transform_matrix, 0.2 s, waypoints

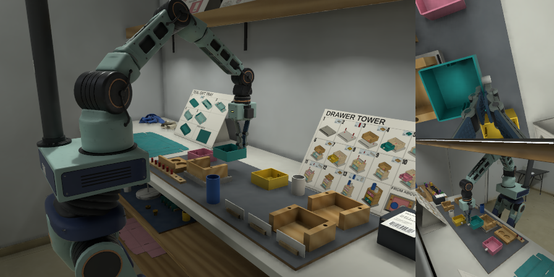R 592 132 109, 0 -1 -100, 100 -1 0, 2. Base. Camera -213 -849 466, 53 81 -24, 83 -55 -1
matrix: 0.006 1.000 -0.001 0.592 1.000 -0.006 -0.009 0.132 -0.009 -0.001 -1.000 0.109; gripper: 0.002
base: 0.000 0.000 0.000

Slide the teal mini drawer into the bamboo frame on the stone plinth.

matrix: 0.012 1.000 0.005 0.592 1.000 -0.012 -0.004 0.132 -0.004 0.005 -1.000 0.091; gripper: 0.000
